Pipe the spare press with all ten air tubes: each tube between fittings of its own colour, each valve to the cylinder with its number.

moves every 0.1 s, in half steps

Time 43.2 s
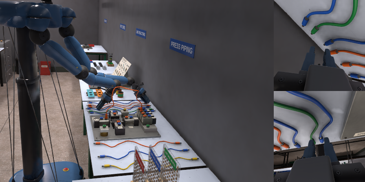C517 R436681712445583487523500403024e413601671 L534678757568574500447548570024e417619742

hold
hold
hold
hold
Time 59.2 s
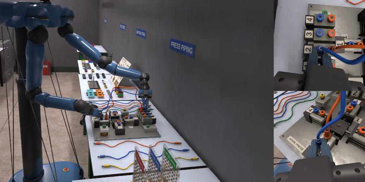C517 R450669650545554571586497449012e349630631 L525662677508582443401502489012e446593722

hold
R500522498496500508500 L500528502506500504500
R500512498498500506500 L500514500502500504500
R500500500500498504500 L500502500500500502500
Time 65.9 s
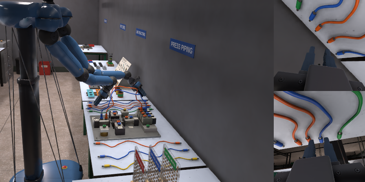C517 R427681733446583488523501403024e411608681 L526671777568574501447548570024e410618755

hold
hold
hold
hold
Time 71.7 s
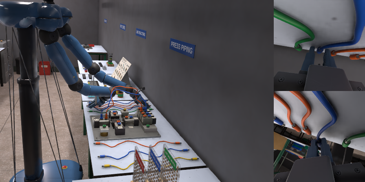C517 R417684729427563525514550414012e405620663 L535688759574565518477500597020e422611745

hold
hold
hold
R502498500 L500496500
R510490496508500496500 L496478500492494502500
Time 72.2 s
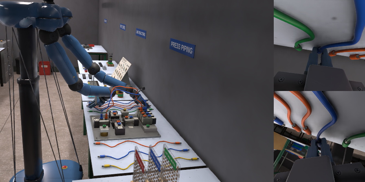C517 R417684729427563525514550414012e405620663 L535688759574565518477500597012e422611745

R522480489519498489500 L490458500482486501500
R535460473531494477500 L490450494466474501500
R544442460543490468500 L496452490452464502500
R540434450546490460500 L499452482446462504500
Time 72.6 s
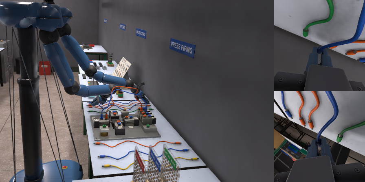C517 R425676724437568537527564428012e399625654 L534678758570570514459523588012e416615745

R528430443542494456500 L497452474444464504500
R517426435538498454500 L494454464442464507500
R509424424534504451500 L492454454442466509500
R508424416528512455500 L490456448445470512500
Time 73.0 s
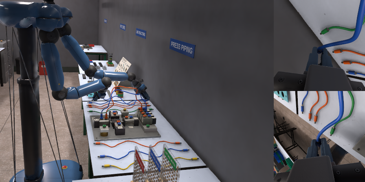C517 R430659709463573557552568448012e382631639 L533668750563577500436553556012e416616745

R516426409520520461500 L488462443451474514500
R526434403513526467500 L490466444455478514500
R534444397511530472500 L490472446459480514500
R543454396507532476500 L490476448465482515500
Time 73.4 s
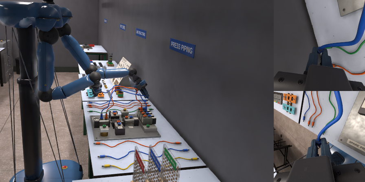C517 R434645688494571570559559445012e364631632 L530660737556581483422558523012e417615744

R549464392503532478500 L488476447467484517500
R551472388503530480500 L488476449469484517500
R553482386501528480500 L488476447469486517500
R557492386499526480500 L486476445469486519500
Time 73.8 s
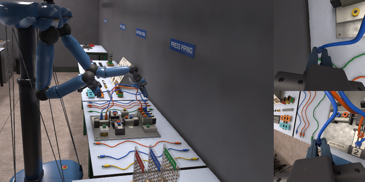C517 R445638663522568570554551433012e361630636 L527655726548582470413550499012e419613742

R563500389497522478500 L486476443469486519500
R574508399495514472500 L485474439469486521500
R592518416493504466500 L483468433469486525500
R602528446492496464500 L483466433469486527500
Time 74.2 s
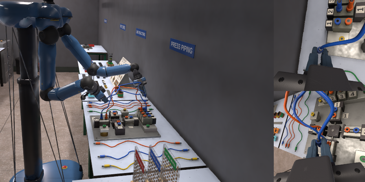C517 R461639641542563565557537427012e369631636 L523649712539581455408532479012e421611740

R611534489488488461500 L483470437471488527500
R611538529484482461500 L482472445473488525500
R602536558484478463500 L484472453477490523500
R589540576487480469500 L490490456483492519500
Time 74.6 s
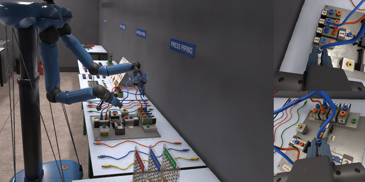C517 R484647645551557565573511433012e380631631 L519642699528577443406508466012e424609738

R575550581491486480500 L502522448489496512500
R561552575495492488500 L512546446494498506500
R546546556 L514550455
R528538537 L511544468
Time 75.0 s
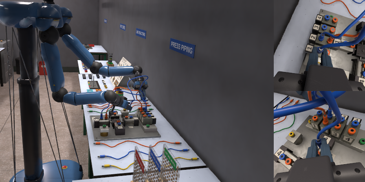C517 R498657660552555566579500438012e389630632 L521650688524576439407500464012e428606734

R511532519 L505534488
R500526506 L500524500
R498520500 L498518502
R498512500 L500512500
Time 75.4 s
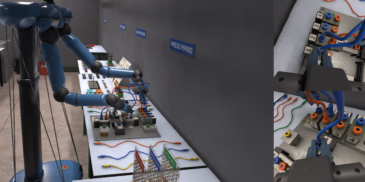C517 R500664662552555566578500438012e390630632 L522657687524576439407500463012e428605733

R500506500
L500500500
hold
hold
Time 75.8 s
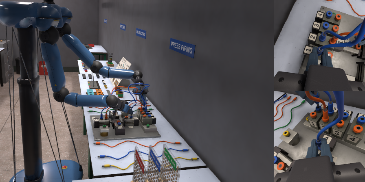C517 R500665662552555566578500438012e390630632 L522657687524576439407501463012e428605733

hold
hold
R500498502
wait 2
R500502500 L500502500
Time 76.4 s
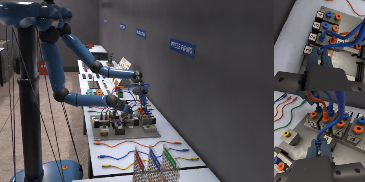C517 R500664662552555566578500438012e390630632 L522657687524576439407501463012e428605733

R502506502 L500506500
R502508502498500500500 L500508500500500502500
R500510502 L500510500
R498510500 L500510500
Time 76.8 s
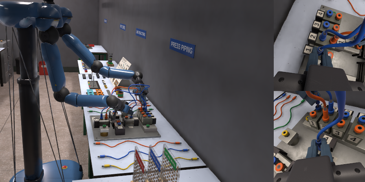C517 R500666663552555565578500438012e390630632 L522659687524576439407500463012e429604733

R498510500 L500510500
R500508500498500502500
R500508500
hold
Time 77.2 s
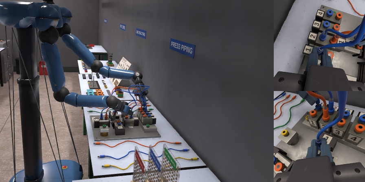C517 R500667663552555565578499438012e390629632 L522659687524575439407500463012e430603733

hold
R500516500 L500516500504498502500
R500524500498500504500 L500524502
R498530498496500506500 L500532502504500502500
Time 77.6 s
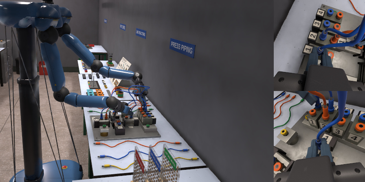C517 R500668662552555565578499438012e391629632 L522660687525576439407500463012e430603733

R498534498494500506500 L500538502506500504500
R498542498494500508500 L500542502508500504500
R498548498492500510500 L498550502510500506500
R500548500
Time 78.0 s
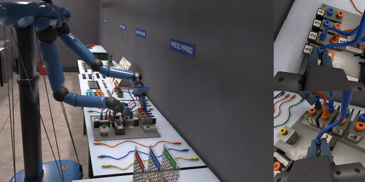C517 R500668662553555565578498437012e391629632 L522661687525576440407502463012e431602732

R500548500
hold
hold
hold
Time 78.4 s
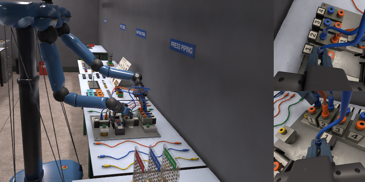C517 R500669662553555564578498437012e391629632 L522662687525576440407501463012e431602732

hold
hold
R500526500498498508500 L500526502504500504500
R500512500500498506500 L500512502500500504500
R500500502500500502500 L500502500498500504500
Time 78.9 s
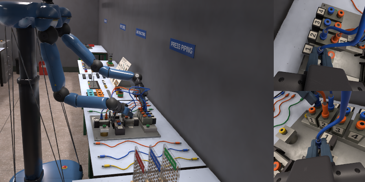C517 R500669662552555565578499438012e391630632 L522662687524576439407500463012e430603733

R500492502502500500500 L500492500498500500500
R500490502 L500490500
hold
hold
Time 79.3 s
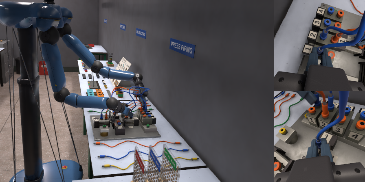C517 R500669662552556565578500438012e390630632 L522662687524576439407499463012e429604733

R496496500500500500500 L496496500500500500500
hold
L496496502
hold
R496498500500500500500 L496496500
hold
L496496500500500500500
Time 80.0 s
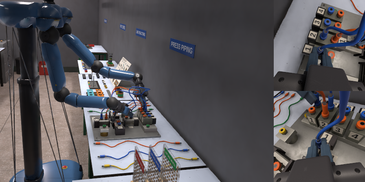C517 R500669662551556565578500438012e390630632 L522662687524576440407499463012e429604733

hold
R498498500500500500512 L498496500500500500512
hold
hold
hold
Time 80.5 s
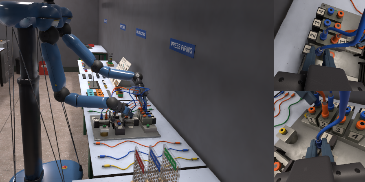C517 R500669662551556565578500438022e390629632 L522661687524576440407500463024e430603733

L496502502
R498500500
R496496496502500498500 L498496504498500500500
R485478479502500496500 L493472522498500498500
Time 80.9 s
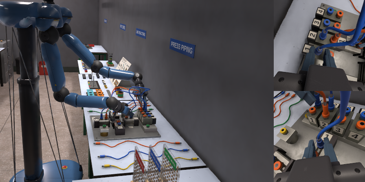C517 R499668662552555565578500438024e390630632 L521661687524576439407499463024e429604733

R470458459502500498500 L484446541498500498500
R454440444 L478422555
R447430434 L473410561
R445426430 L471404565
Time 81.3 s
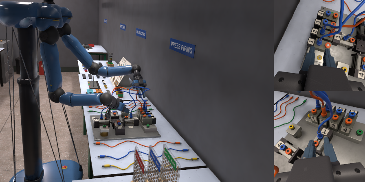C517 R490656650552554566578500438024e382631632 L517645698525575439407500463024e424610738

R439434433500500504500 L475416565502500500500
R414466454501508520500 L489466562506502492500
R391494477504514536500 L503512560513504487500
R380504503504516544500 L507532562517506483500
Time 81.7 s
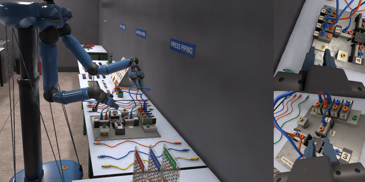C517 R471648640548560564574512433024e372631634 L515637712528577442407507464024e421612743

R381502525500514546500 L507536564519506481500
R390498549496508544500 L505538568521506481500
R399498572494502542500 L505538570523506481500
R414500588492494538500 L507538568525506481500
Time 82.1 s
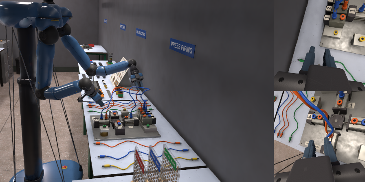C517 R447648650531575559561532428024e358630639 L516645727537580453408526471024e417615747

R430506599491486532500 L507538566525508483500
R447516606489482528500 L505536564525508483500
R461526610487480525500 L507534566525508483500
R475538611487478523500 L505534562525508485500
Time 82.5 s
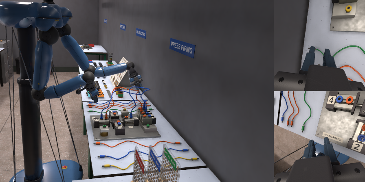C517 R435651673507584554561539432024e357630632 L518653742546582465411543484024e413617750

R487550608487480523500 L503532560523508485500
R500556604485486523500 L503530558525510487500
R508560600483490525500 L503530558525510487500
R518564595479494527500 L503530558525510487500
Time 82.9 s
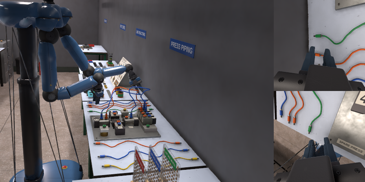C517 R435663696485589544561543434024e375631635 L519660755553582476416554499024e411618752

R528564589475500529500 L503530558526510489500
R531558577471504529500 L503530558528510489500
R531552565469508529500 L501530558528512489500
R526540557469510527500 L501528558528512489500
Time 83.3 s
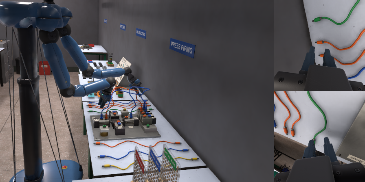C517 R442676712465590525550541423024e397626651 L520667768558581488422559519024e409619754

R514528551467510523500 L501526558530512491500
R502522546463508520500 L502526556530512493500
R486514543461506516500 L500524556530514493500
R468506543462502510500 L500524556530514493500
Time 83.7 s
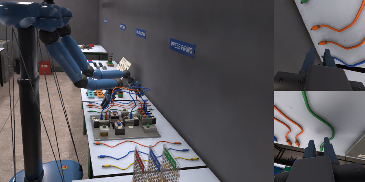C517 R443681723451587503539525411024e413614669 L521673781563578500428557540024e408619756

R456502542462500506500 L498524556530512493500
R452498536466498503500 L498520548528512495500
R451496526472498499500 L496518540524510497500
R465496515482498497500 L497510524516506499500
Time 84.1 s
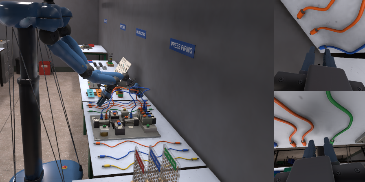C517 R433681731448583480539502408024e416601686 L521678792566574510435550558024e409618758

L500502506
hold
hold
hold
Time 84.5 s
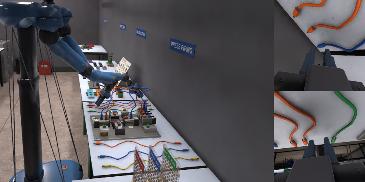C517 R431681732449583477540500408024e416600688 L521678793566574512436548560024e409618758

L498500500
hold
R500502500
hold
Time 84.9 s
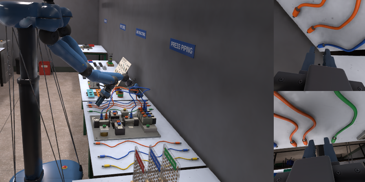C517 R431681732449583477540500408024e416600688 L520678793566574512436548560024e409618758

hold
hold
B498504496
B495513487
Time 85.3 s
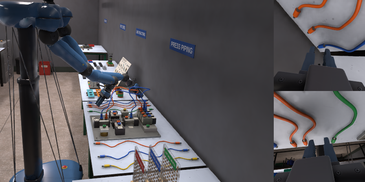C517 R431681732449583478539500408024e416599688 L521678792566574511436548560024e409618758

B492523477
B490531470
B488536467
B487537466
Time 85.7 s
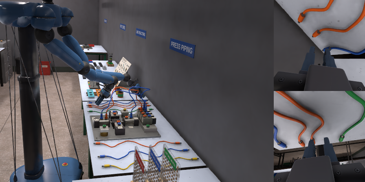C517 R429681738447583483530500405024e411599695 L524678790567574505442548566024e410618765

B488534467
B491527472
B494518481
B498507492
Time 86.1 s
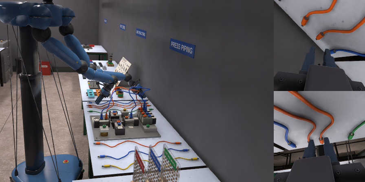C517 R428681743446583487523499403024e406599702 L527678788567574500447548570024e411618772

hold
hold
hold
hold
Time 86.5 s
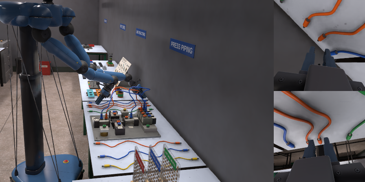C517 R429681742446583487523500403024e406599702 L528678786567574500447548570024e411618772

hold
hold
hold
hold
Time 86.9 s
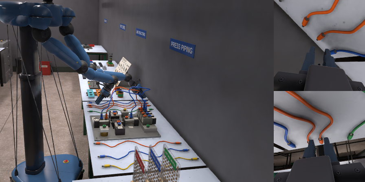C517 R429681743446583487523500403024e406599702 L527678787567574500447548570024e411618772

hold
R482510495
R462520490
R455522486
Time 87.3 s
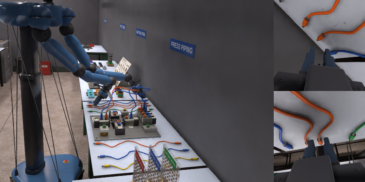C517 R424684741446583487523500403024e402605699 L527679787567574500447548570024e411618772

R456520488
R468518491
R484514495
R494510500
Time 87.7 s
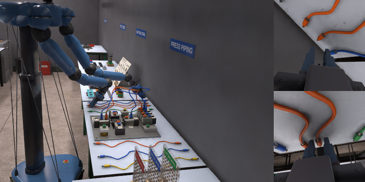C517 R418688740446583487523500403024e396611696 L527678787567574500447548570024e411618772

R496506500
hold
hold
hold
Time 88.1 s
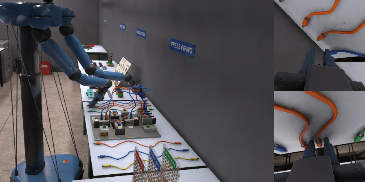C517 R418688740446583487523500403024e395611696 L527678787567574500447548570024e411618772

hold
R498500498
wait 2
R498500500500500500476
hold
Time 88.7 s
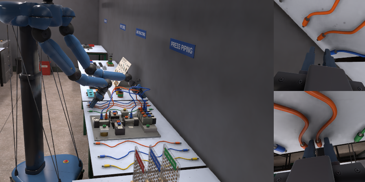C517 R417688739446583487523500403024e395612695 L527678787567574500447548570024e411618772

hold
hold
hold
hold
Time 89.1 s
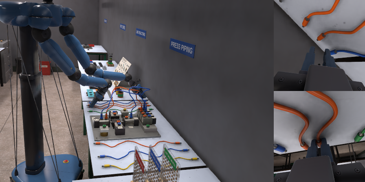C517 R417688739446583487523500403012e395612695 L527678787567574500447548570024e411618772

R504496500
R520484503
R534474507504500502500 L502500496504502500500
R524478509518500505500 L511504474526512499500
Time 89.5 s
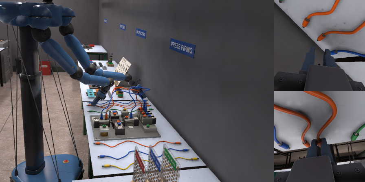C517 R422685741445583489523503403012e398609697 L528679786567574502449545573024e411618772

R504488506532500509500 L520508451548524498500
R490496500540500510500 L521506435558530497500
R484496495540500508500 L519502433560534495500
R482498489532502507500 L512500442548530494500
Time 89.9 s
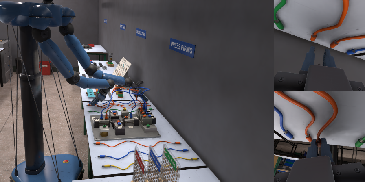C517 R420684740440579512522531408012e394616687 L532680772572567516470510595024e413618764

R486500489522502507500 L508500460532522495500
R492500496510500502500 L503500482516510499500
L502500496
L502500500500500500500
